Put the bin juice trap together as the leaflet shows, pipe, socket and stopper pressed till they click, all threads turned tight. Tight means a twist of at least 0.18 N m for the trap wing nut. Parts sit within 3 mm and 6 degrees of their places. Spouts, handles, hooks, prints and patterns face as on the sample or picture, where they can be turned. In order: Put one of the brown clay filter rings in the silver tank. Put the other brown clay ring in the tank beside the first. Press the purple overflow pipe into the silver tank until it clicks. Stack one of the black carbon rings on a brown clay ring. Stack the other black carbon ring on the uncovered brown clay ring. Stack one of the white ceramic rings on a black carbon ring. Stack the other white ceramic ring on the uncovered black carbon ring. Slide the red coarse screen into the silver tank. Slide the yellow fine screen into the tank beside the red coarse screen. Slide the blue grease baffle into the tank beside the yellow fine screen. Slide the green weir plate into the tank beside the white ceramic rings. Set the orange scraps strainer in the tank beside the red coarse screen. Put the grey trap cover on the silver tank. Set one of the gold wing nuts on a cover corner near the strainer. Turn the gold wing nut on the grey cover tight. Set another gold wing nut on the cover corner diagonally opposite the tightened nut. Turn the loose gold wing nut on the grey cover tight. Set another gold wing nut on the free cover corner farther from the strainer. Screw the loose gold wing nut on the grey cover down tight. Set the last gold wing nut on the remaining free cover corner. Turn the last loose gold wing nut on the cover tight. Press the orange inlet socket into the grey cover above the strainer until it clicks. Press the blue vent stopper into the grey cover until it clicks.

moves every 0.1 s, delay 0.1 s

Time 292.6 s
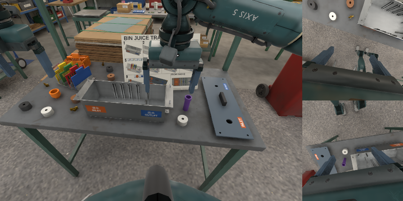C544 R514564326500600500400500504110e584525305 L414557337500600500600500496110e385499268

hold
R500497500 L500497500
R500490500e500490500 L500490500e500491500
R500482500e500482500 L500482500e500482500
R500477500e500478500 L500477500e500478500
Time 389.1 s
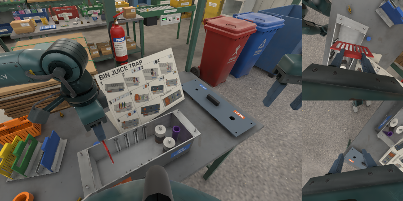C544 R586568314501600500402501520056e631532258 L467586307500600501443499582049e390539294

L527515497501494499500
L514508499
L504503500
L500500500
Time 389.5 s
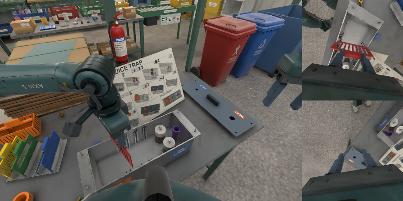C544 R586568314501600500402501520056e631532258 L477592306501600502437499578049e401542302

hold
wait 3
L500505500499500501500
L500510500499501501500
L500509500499507500500e501502500
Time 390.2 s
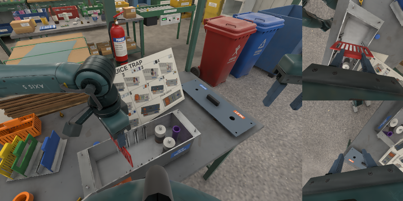C544 R586568314501600500402501520056e631532258 L477592306500600502437499578049e401543303

L500505500500512500500e500499500
L500503500500513500500
L500505500500512500500
L500509500500508500500
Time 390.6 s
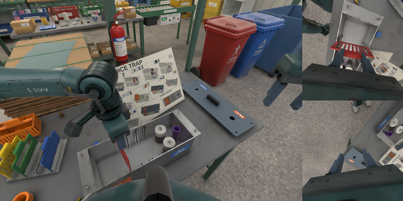C544 R586568314501600500402501520056e631532258 L477595306500600501449499586049e401543303

L500515500
L500528500
L500539500
L500540500
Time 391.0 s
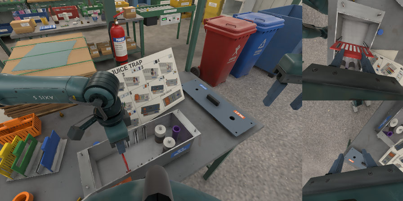C544 R586568314501600500402501520056e631532258 L477603306500600501455499589049e401547302

L500536499
L500526499
L500517500
L500508500
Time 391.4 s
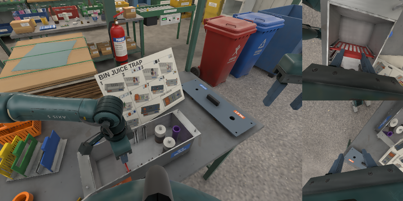C544 R586568314501600500402501520056e631532258 L477618306500600501455499589049e402555301

L500502500
hold
hold
L500500500500500500511
hold
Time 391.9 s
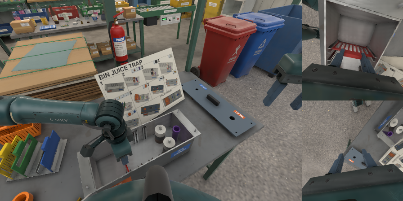C544 R586568314501600500402501520056e631532258 L477620306500600501455499589049e402556301

hold
hold
L500492500
L500479500
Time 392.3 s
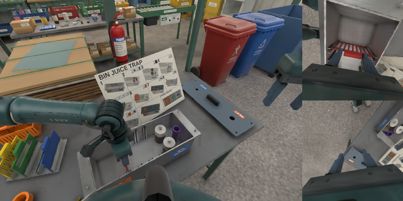C544 R586568314501600500402501520056e631532258 L477620306500600501455499589060e402556301

L497468502500500500504e494480501
L491461503
L479467508500501500500
L465485513500503500500
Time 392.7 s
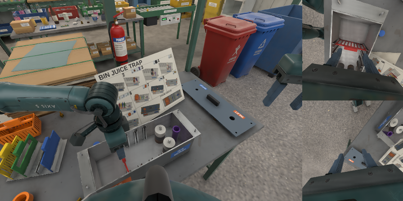C544 R586568314501600500402501520056e631532258 L474606307500600501456499590064e399549301

L454497517500504500500
L451501518499504500500
L451501518499504500500
L452500518500504500500
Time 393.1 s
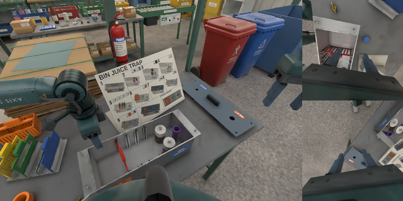C544 R586568314501600500402501520056e631532258 L455604315501600501461500592064e386546289

L453500517500504501500
L452500516500504501500
L451500512500504500500
L450500507500504500500
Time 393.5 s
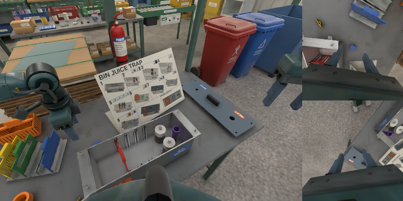C544 R586568314501600500402501520056e631532257 L434603323500600501466500594064e376544276

L449500501500504500500
L449500496501504501500
L450500492501504501500
L451500488500504500500
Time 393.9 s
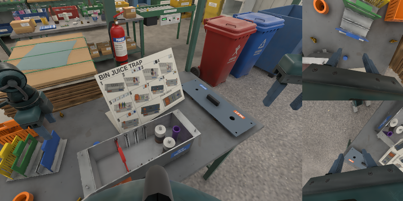C544 R586568314501600500402501520056e631532257 L412604323500600501472499596064e370543262

L451500486500504500500
L451500486500504500500
L451500486500504500500
L451500486500504501500
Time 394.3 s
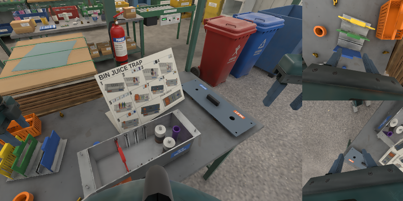C544 R586568314501600500402501520056e631532258 L390604318501600501478499597064e366540247

L457500487499503501500
L467500490499502500500
L479500494500502500500e499501492
L491500498e499502496
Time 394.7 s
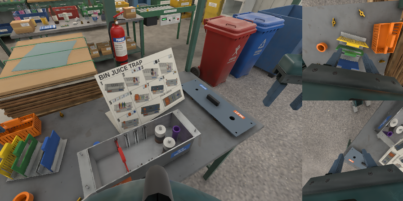C544 R586568314501600500402501520056e631532258 L373604313500600501482500598064e366538238

Le499501499
hold
hold
hold
hold
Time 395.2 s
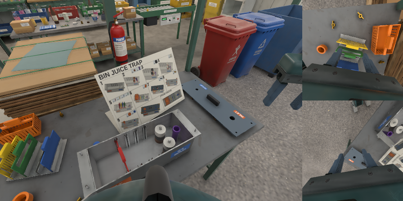C544 R586568314501600500402501520056e631532258 L372604313500600501482499598064e366539237

hold
L501511500
L501523500500501500500
L500531499
L500532500
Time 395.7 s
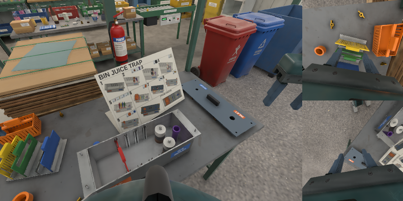C544 R586568314501600500402501520056e631532258 L372610313500600501483499599064e366539238

L500526500
L500517500
L500508500
hold
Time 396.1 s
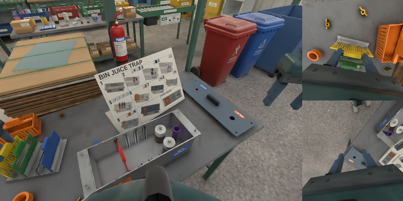C544 R586568314501600500402501520056e631532258 L372620313500600501483499599064e366540241

hold
L500499500500501500475
hold
hold
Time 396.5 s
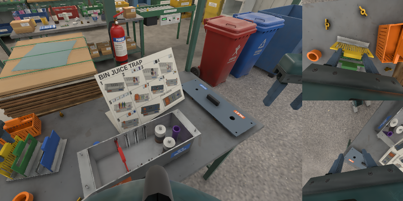C544 R586568314501600500402501520056e631532258 L372620313500600501484499599058e366540241

hold
hold
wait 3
L500485500
L501468500
